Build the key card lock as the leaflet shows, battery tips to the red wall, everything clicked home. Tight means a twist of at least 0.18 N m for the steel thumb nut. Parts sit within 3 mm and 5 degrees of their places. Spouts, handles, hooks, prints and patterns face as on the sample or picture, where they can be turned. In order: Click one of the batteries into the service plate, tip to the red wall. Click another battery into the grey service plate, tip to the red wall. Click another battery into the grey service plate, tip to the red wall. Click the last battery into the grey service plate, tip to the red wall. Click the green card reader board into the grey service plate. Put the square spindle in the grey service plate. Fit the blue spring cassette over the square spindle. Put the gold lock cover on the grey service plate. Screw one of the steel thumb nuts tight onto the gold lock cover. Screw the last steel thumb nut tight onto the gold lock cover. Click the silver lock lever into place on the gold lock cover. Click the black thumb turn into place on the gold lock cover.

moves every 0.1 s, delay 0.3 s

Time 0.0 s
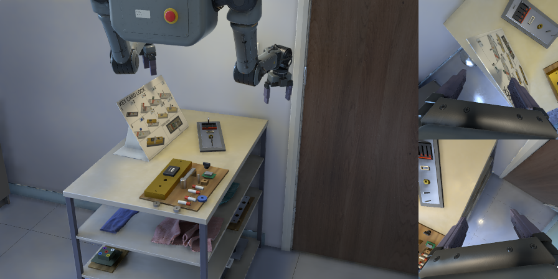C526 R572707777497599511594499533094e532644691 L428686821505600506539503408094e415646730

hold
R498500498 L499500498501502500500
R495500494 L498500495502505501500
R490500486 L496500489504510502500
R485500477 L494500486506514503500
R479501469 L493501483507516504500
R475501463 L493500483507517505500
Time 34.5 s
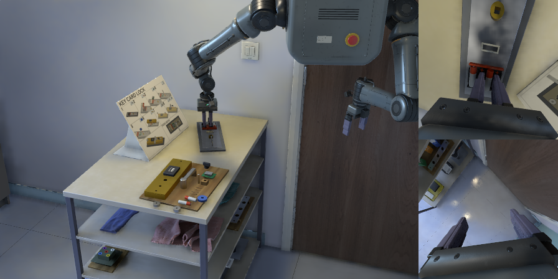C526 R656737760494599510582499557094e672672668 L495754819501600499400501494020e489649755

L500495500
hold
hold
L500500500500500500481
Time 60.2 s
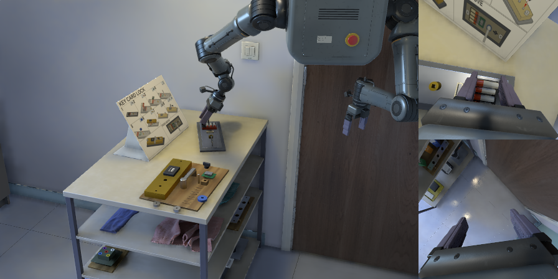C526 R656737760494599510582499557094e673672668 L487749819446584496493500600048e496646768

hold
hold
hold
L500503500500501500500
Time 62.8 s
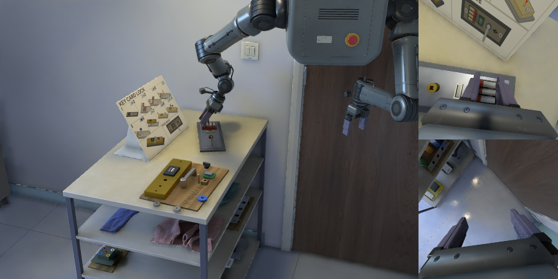C526 R656737760494599510582499557094e672672668 L487749819446584497494500600029e496646768

L501504500
L501506499
L500506499
L500506498
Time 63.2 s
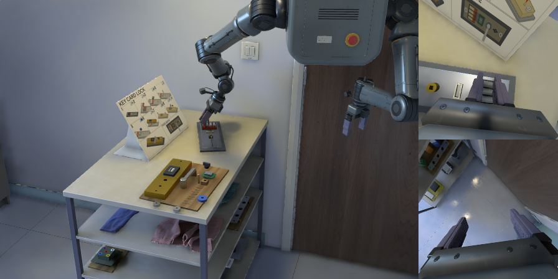C526 R656737760494599510582499557094e672672668 L487750819446584497494500600024e496646768

L500505498
hold
hold
hold
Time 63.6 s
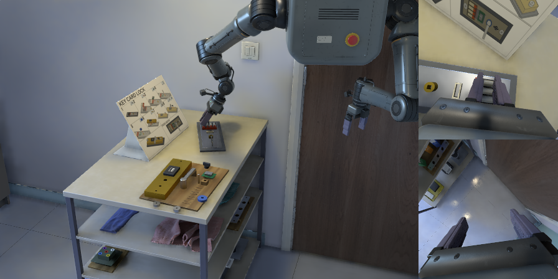C526 R656737761494599510582499557094e672672668 L488752819446584497494500600024e497647768

L499499498
L499492497
L499480491500501500500
L501471483500502499518
L501474468500504499500
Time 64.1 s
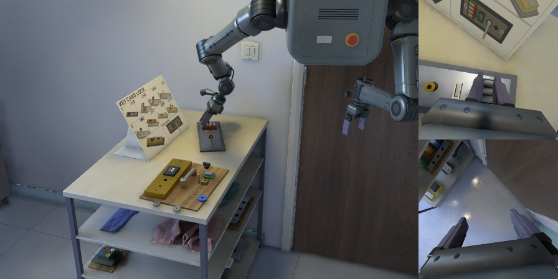C526 R656737761494599510582499557094e672672668 L488751819446584497494500600024e497647768

L502482455499505499500
L503490448499505498500
L503496447499505498500
L503499447499506498500
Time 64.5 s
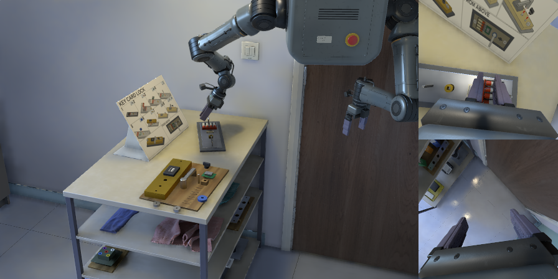C526 R656737761494599510582499557094e672672668 L488740808447585500499500600025e484641758

L503500447499506498500
L503500447499506498500
L503500447500506498500
L503501447500506498500
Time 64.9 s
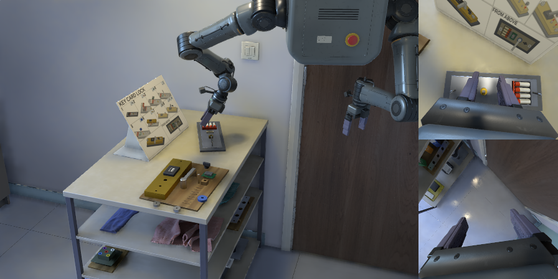C526 R656737760494599510582499557094e672672668 L489738788449586503507501600042e476635749

L503501448500506499500
L503501452500505499500
L503500455499505498500
L503500460500505498500
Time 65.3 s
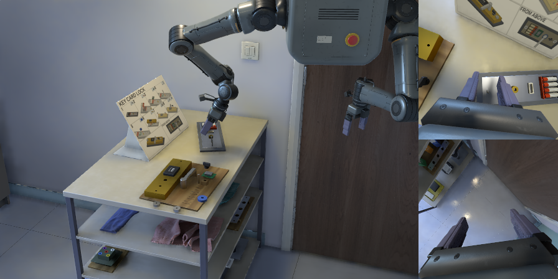C526 R656737760494599510582499557094e672672668 L490739764452587507516501599042e469626738

L502500465500504499500
L502500467500503499500
L503500469501504499500
L502500468501504499500
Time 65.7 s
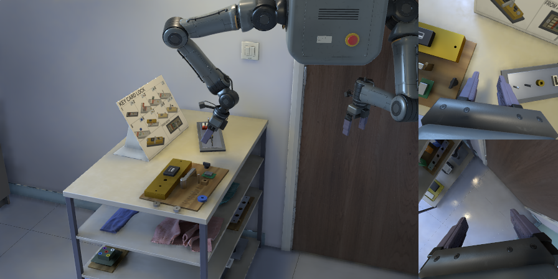C526 R656737760494599510582499557094e672672668 L491739744454588510524501597042e465618731

L502501467501504499500
L502502465501504499500
L502503458501505500500
L501505454501506500500
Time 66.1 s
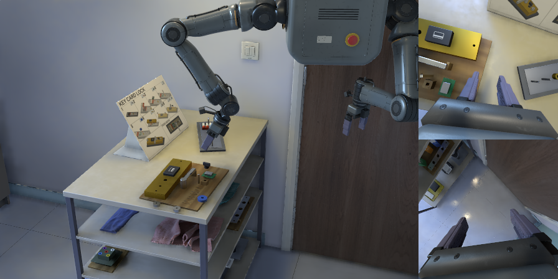C526 R656737760494599510582499557094e672672668 L492739728456589512529501596042e465618727

L502508458501505500500
L502511468501504500500
L501512482e508518496
L500510493
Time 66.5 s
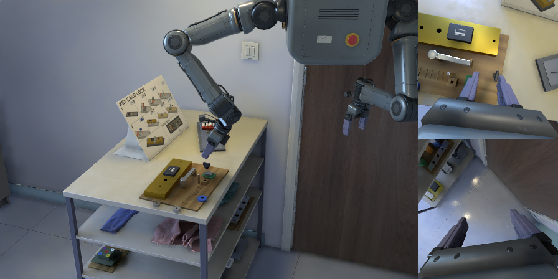C526 R656737760494599510582499557094e673672668 L493740710458589516536500593042e468629722

L500507500500500500500
L500504500
hold
hold
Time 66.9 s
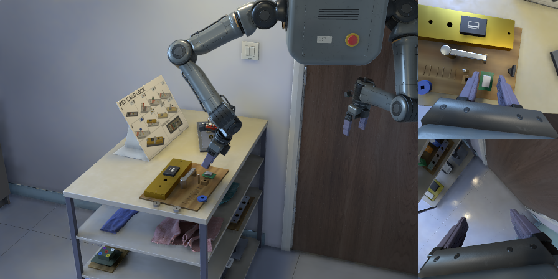C526 R656737760494599510582499557094e673672668 L493745700459589518540499592042e471637719

hold
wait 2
L500504500
L500509500500499500500
L500514500
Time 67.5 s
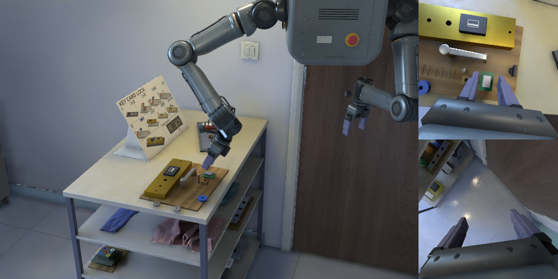C526 R656737760494599510582499557094e673672668 L493746700459589518540500592042e471637719

L500517500
L500515500
L500510500
hold
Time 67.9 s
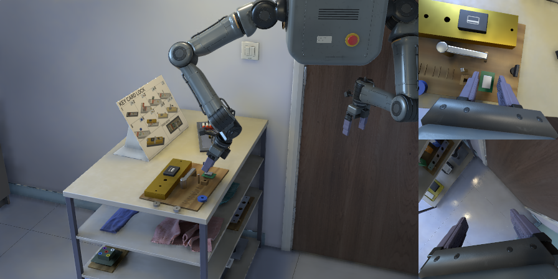C526 R656737760494599510582499557094e673672668 L493749700458589518539500592042e472639719

L500501500
hold
L500500500500500500468
hold
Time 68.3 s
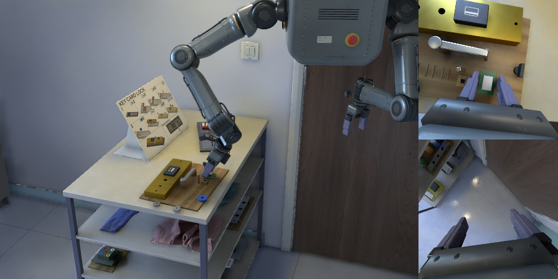C526 R656737760494599510582499557094e673672668 L493754700458589518539500592042e473641719

hold
hold
hold
hold
hold
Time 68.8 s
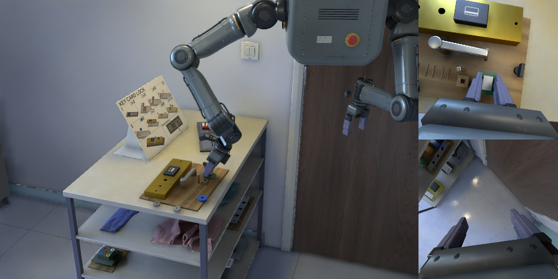C526 R656737760494599510582499557094e673672668 L493754700458589518539500592021e473641719

hold
L500494500
L500487502
L499479508500499500500
L500473517500498500500
L500476531500496500500
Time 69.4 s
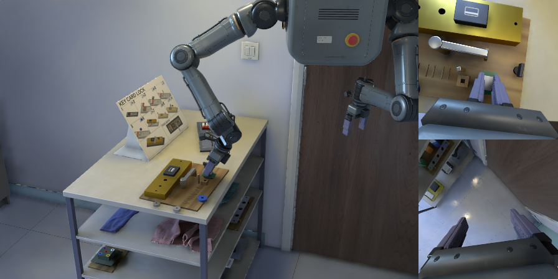C526 R656737760494599510582499557094e673672668 L494752700459589518539500592020e473639719

L500483543500494499500
L501490546500494499500
L501495543500495499500
L501498539500495499500
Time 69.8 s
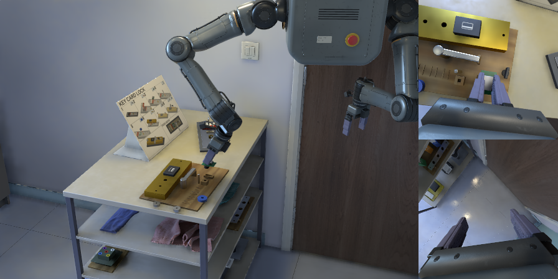C526 R656737760494599510582499557094e673672668 L494743708458589516536500593020e469632722

L501499535500495499500
L501500533499496500500
L501500532499496500500
L500500534499495500500
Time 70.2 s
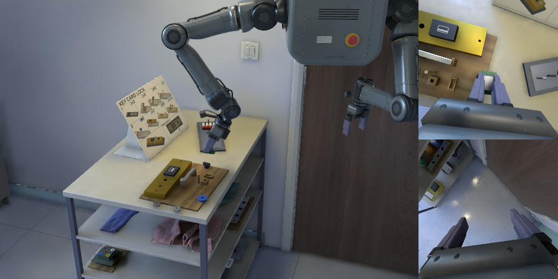C526 R656737760494599510582499557094e673672668 L494740730458590513527499596020e465618728

L499500535499495500500
L499500540499494500500
L500500546499494500500e510522519
L500500549499493501500e511523523
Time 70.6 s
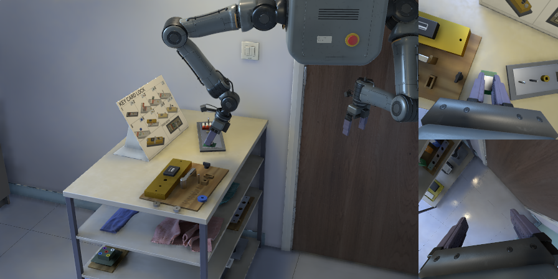C526 R656737760494599510582499557094e673672668 L495740743457590510521499598020e465618731

L500500551500493501500
L500501550500493501500
L501501551499493501500
L501502551500494501500
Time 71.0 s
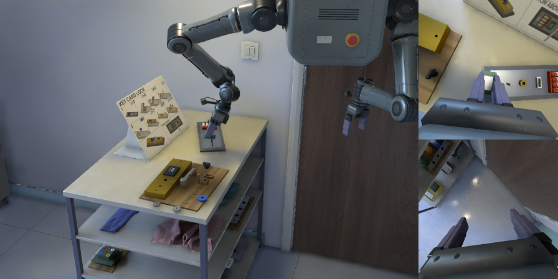C526 R656737760494599510582499557094e673673668 L495740763457590505512500599020e469627738

L501505551500494501500
L500510545500494500500
L501514538500495500500
L500516524
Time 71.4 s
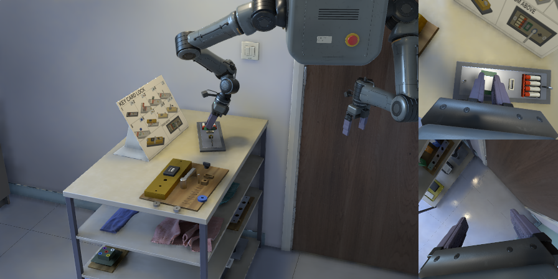C526 R656737761494599510582499557094e673672668 L495740786455590501501500600020e477636749

L500514511501499501500
L499510503
L500506500
L500503500
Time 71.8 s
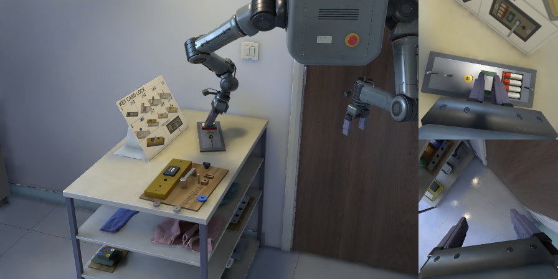C526 R656737761494599510582499557094e673672668 L495746803455589496494501600020e486643758

hold
hold
hold
hold
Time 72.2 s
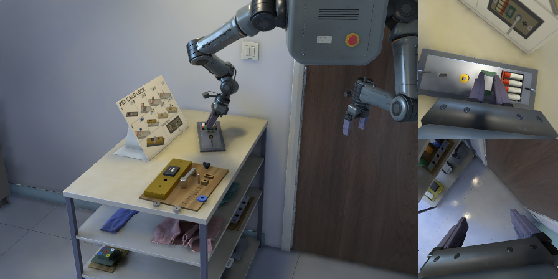C526 R656737760494599510582499557094e673672668 L495749803455589497493500600020e487645758

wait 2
L500501500
L500503499
L500505499
L500506500500501499500
L501505500
L500505499500500500500
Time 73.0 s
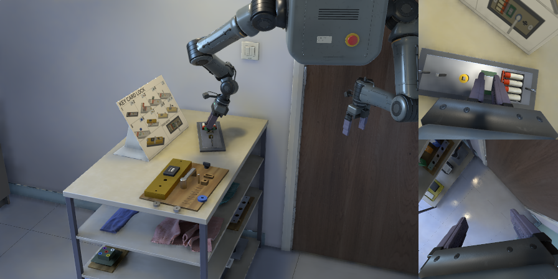C526 R656737760494599510582499557094e673672668 L495750803455589497493500600020e487645758

L500506499
L501507499
L501508498
L501508497
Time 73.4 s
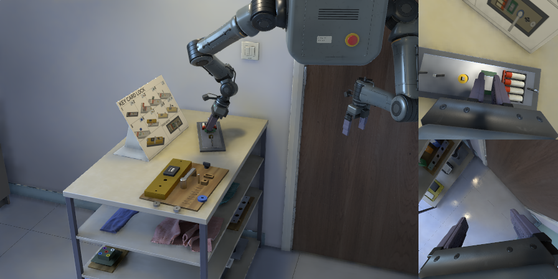C526 R656737761494599510582499557094e673672668 L495752803455589498494500600020e488646758

L501510497
L501511496
hold
hold
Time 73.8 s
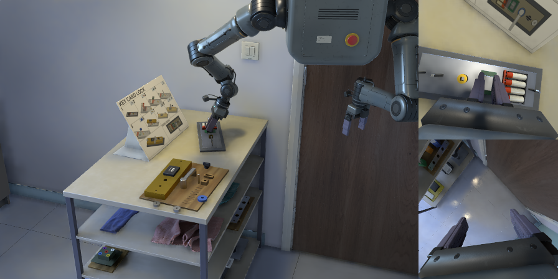C526 R656737761494599510582499557094e672672668 L495753803455589497494500600020e488646758

L501509497
L501506498
L500503499
L500501499500500500510
L500500500
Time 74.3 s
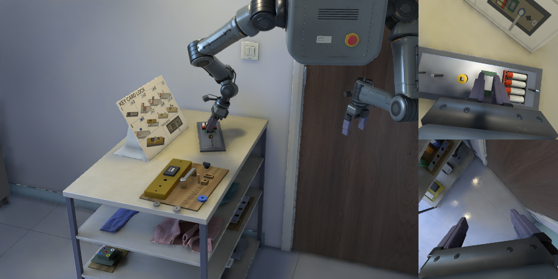C526 R656737761494599510582499557094e672672668 L495753803455589497494500600020e488646758

hold
hold
hold
R500500500
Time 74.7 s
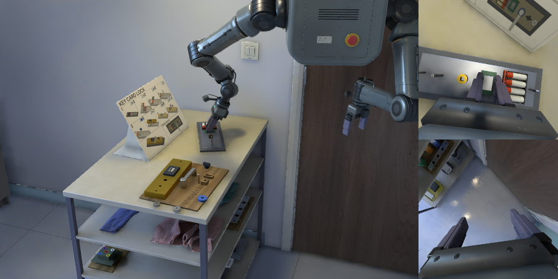C526 R656737760494599510582499557094e673673668 L495753803455589497494500600030e488646758

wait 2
L500495500
L500488499
L499478493
L498472485500501500497
L496475470
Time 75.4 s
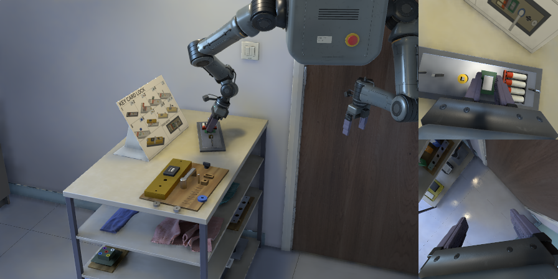C526 R656737760494599510582499557094e673673668 L495752803455589497494500600030e488646758

L495482457499501500500
L495489449499502500500
L494494448499502500500
L495498448500502500500
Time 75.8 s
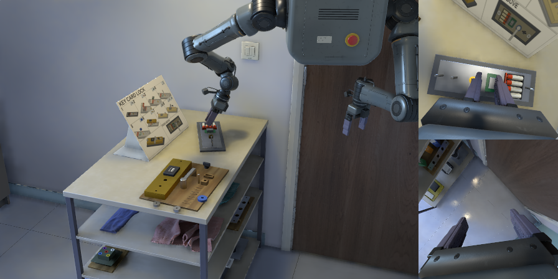C526 R656737761494599510582499557094e673672668 L495741796455589498495499600030e481640753

L495500448500502500500
L495501448500502500500
L495501449500502500500
L494500448499502500500
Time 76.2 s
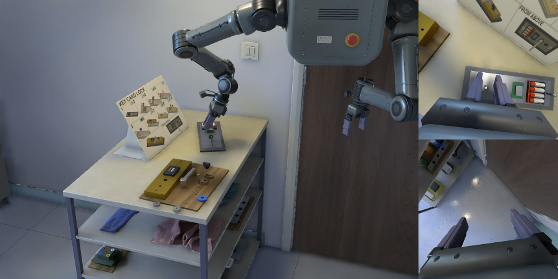C526 R656737760494599510582499557094e673673668 L492738774455589499498500600027e472632742

L495500448499502500500
L495500449500502500500
L495501449500502500500
L495500452500502500500
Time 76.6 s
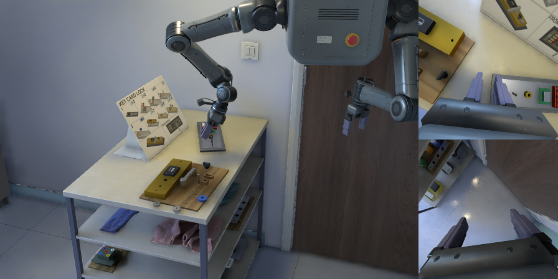C526 R656737760494599510582499557094e673672668 L490738750454589500501500600027e467622734

L496500456501502500500
L496500458501502500500
L496500458501502500500
L496501456501502500500
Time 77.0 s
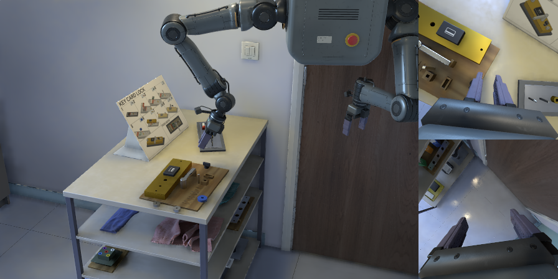C526 R656737760494599510582499557094e673673668 L487738728454589501504501600027e464614728

L495503453501502500500e504522491
L494505454501502500500e507525489
L495509461501502501500
L497511468
